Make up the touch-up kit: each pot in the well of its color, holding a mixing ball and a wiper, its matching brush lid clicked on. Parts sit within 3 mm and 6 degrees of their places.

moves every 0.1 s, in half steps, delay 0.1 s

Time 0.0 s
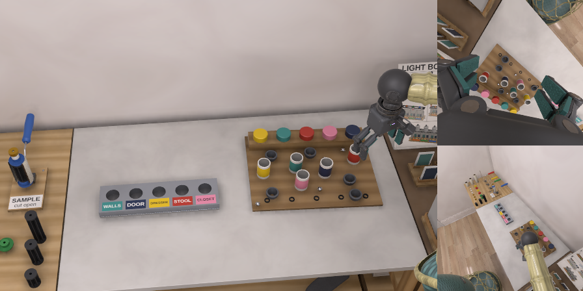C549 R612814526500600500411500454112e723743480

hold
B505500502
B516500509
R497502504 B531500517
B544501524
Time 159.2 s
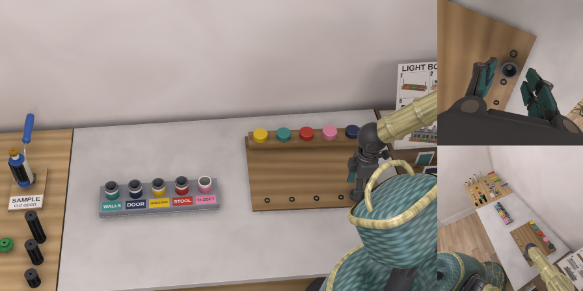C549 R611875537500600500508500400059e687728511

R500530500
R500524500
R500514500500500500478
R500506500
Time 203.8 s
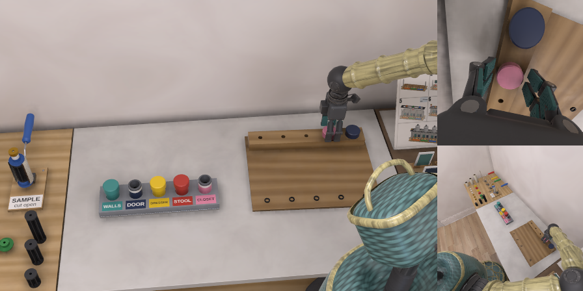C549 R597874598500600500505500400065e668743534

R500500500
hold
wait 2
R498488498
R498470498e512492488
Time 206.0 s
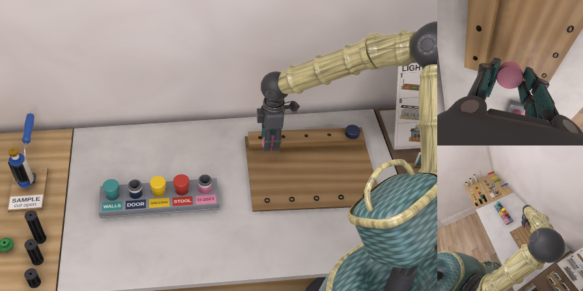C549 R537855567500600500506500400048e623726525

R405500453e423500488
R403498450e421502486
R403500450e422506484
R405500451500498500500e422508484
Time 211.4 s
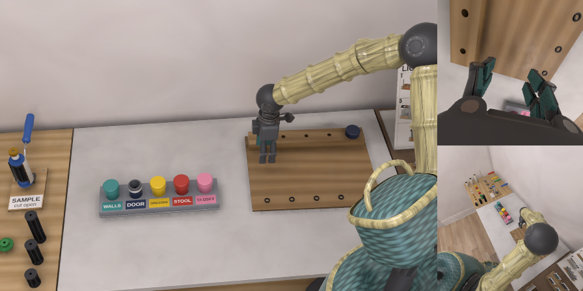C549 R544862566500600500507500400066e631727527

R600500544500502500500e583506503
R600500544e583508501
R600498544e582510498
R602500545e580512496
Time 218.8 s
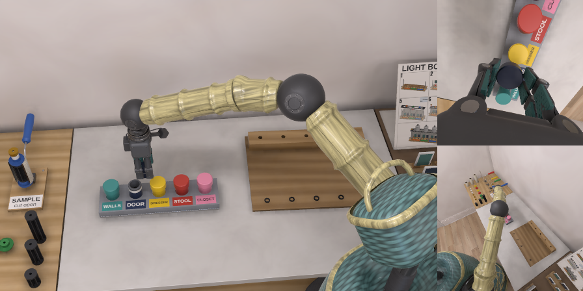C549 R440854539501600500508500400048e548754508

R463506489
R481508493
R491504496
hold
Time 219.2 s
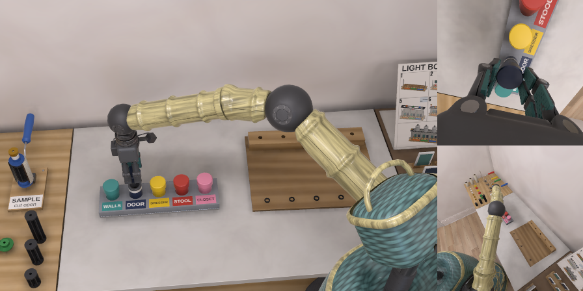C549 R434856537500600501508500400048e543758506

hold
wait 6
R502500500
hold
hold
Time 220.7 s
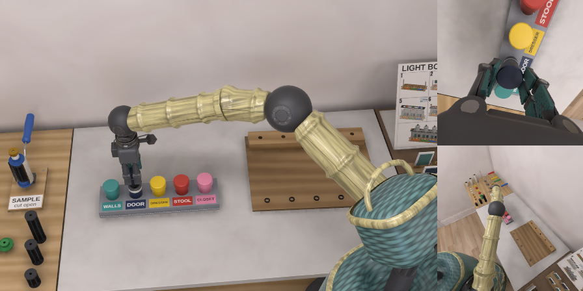C549 R434859537500600501508501400048e543758506

R500538500
R500532500
R500522500
R502520498
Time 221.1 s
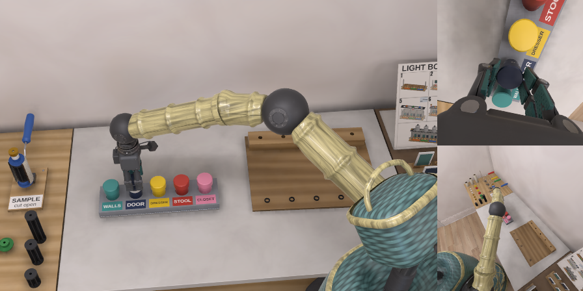C549 R434866537500600501508500400048e542762507

R500520498
R500522500
R500520500
R502516500
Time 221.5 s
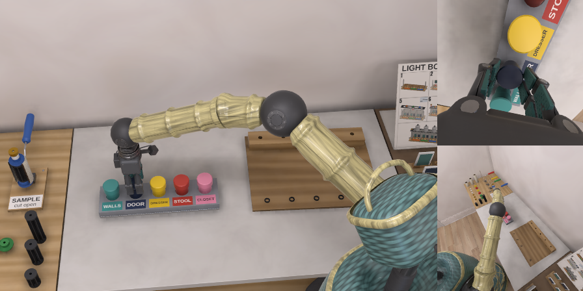C549 R434870537500600500508500400048e541763507

R502518502500500500500
hold
hold
R502510500
R502502500500500498518
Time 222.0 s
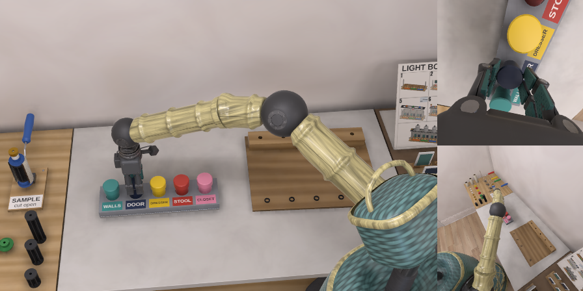C549 R434870537499600500508500400048e541763508

R502500502
R502498502
R500494500
R500490498
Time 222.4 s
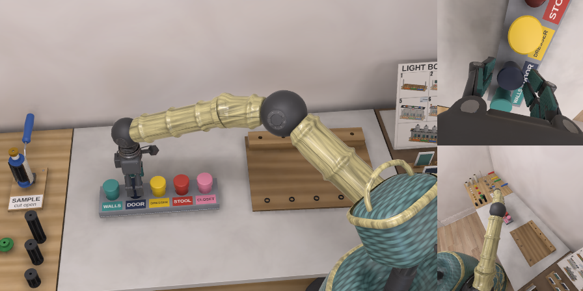C549 R435869538500600500508500400066e541763507

R500484498
R500470500
R502444498
R511420494
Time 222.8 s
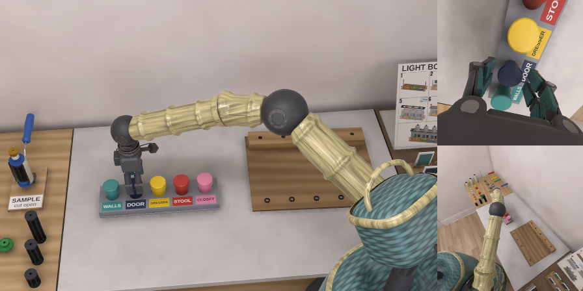C549 R435864537500600500508500400066e543759506

R532412481
R552420471
R569448464e566420495
R578478459
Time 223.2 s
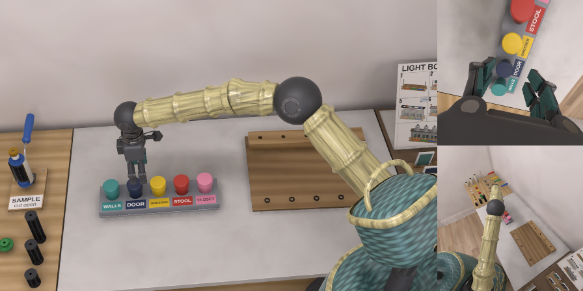C549 R443847533500600501508501400066e554743504

R572494462
R556498469
R538500478
R522502488
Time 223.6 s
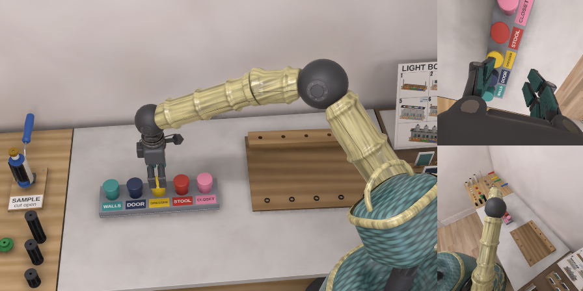C549 R457845526500600501508501400066e563732503

R511502494
hold
hold
hold
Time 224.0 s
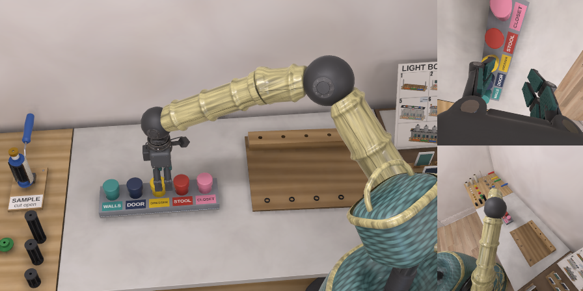C549 R459846524500600500508500400066e564732502

hold
hold
hold
hold
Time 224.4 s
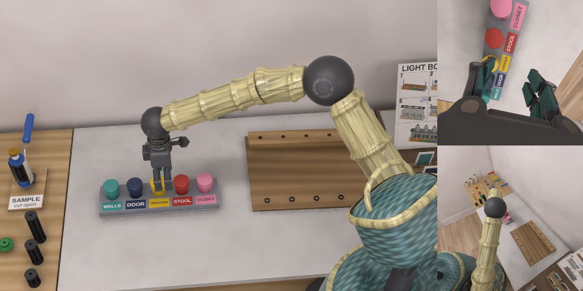C549 R459846524500600500508500400066e564732502

hold
hold
hold
hold
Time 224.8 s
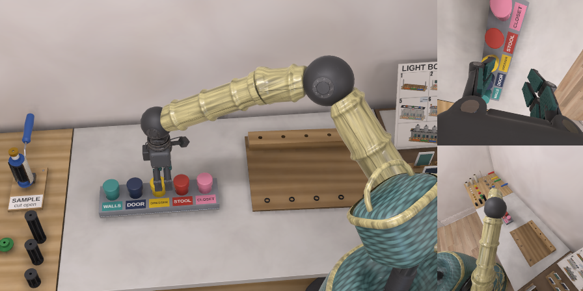C549 R459846524500600500508500400066e564732502

done
